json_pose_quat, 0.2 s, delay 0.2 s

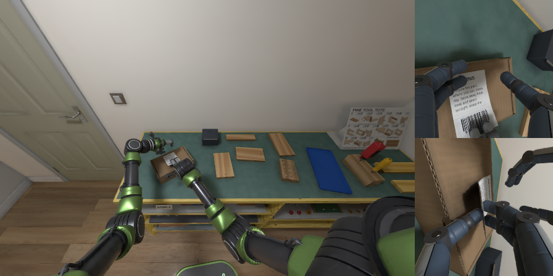R 661 106 104, 82 37 -43, 39 18 90, 0, tips 0 -8 144, 12 5 146, -12 5 146. L 754 145 140, 49 -29 -82, 18 -89 42, 45, tips 0 31 146, 12 -30 147, -12 -30 146. Base. Camera 115 -11 840, 70 -11 -71, -15 -99 0
{"right": {"position": [0.661, 0.106, 0.104], "rotation": [0.290, 0.458, 0.710, 0.450], "gripper": 0.000, "thumb": [0.000, -0.008, 0.144], "index": [0.012, 0.005, 0.146], "middle": [-0.012, 0.005, 0.146]}, "left": {"position": [0.754, 0.145, 0.140], "rotation": [0.185, 0.945, 0.139, 0.232], "gripper": 0.045, "thumb": [0.000, 0.031, 0.146], "index": [0.012, -0.030, 0.147], "middle": [-0.012, -0.030, 0.146]}, "base": [0.000, 0.000, 0.000]}

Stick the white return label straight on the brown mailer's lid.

{"right": {"position": [0.661, 0.105, 0.102], "rotation": [0.279, 0.465, 0.719, 0.434], "gripper": 0.001, "thumb": [0.000, -0.001, 0.141], "index": [0.012, 0.001, 0.144], "middle": [-0.012, -0.001, 0.144]}, "left": {"position": [0.760, 0.124, 0.113], "rotation": [0.191, 0.943, 0.140, 0.235], "gripper": 0.044, "thumb": [0.000, 0.031, 0.145], "index": [0.012, -0.029, 0.146]}}
